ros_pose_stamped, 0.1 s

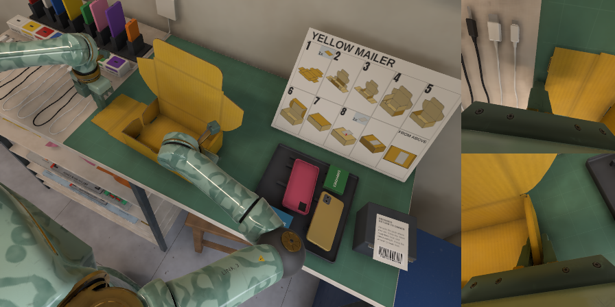R 547 -112 25, 56 -1 -83, 0 -100 1, 16. L 530 275 12, 0 1 -100, -3 -100 -1, 0. Base. Camera 171 -353 747, 49 23 -84, 51 -85 7
right_pose: {position: {x: 0.5472, y: -0.1120, z: 0.0251}, orientation: {x: 0.956, y: 0.001, z: 0.294, w: 0.006}}
right_gripper: {position: 0.0159}
left_pose: {position: {x: 0.5296, y: 0.2747, z: 0.0121}, orientation: {x: -1.000, y: 0.013, z: 0.002, w: 0.004}}
left_gripper: {position: 0.0000}
base: {forward: 0.0000, left: 0.0000, turn_left: 0.000}

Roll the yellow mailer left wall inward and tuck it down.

right_pose: {position: {x: 0.5482, y: -0.1124, z: 0.0135}, orientation: {x: 0.953, y: 0.001, z: 0.301, w: 0.008}}
left_pose: {position: {x: 0.5337, y: 0.2732, z: 0.0095}, orientation: {x: -1.000, y: 0.027, z: 0.002, w: 0.004}}
left_gripper: {position: 0.0004}
